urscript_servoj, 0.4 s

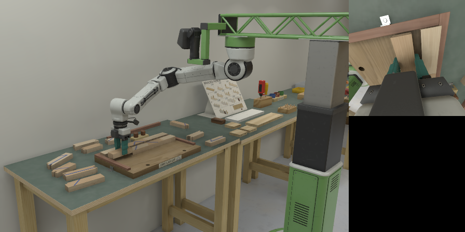R joints -14 80 -108 90 80 -73 15, 683 449 61, 0 0 -100, 100 3 0, 41. Torso joints 501. Base. Camera -627 1422 677, 67 -69 -26, -72 -70 1
servoj([-0.2365, 1.4043, -1.8765, 1.5729, 1.3978, -1.2672, 0.2582])
rq_move(145)
set_torso([0.501])
set_base([0.000, 0.000, 0.0000])

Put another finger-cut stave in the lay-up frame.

servoj([-0.2364, 1.3969, -1.8799, 1.5688, 1.3912, -1.2638, 0.2569])
rq_move(170)
set_base([0.000, 0.000, -0.0001])
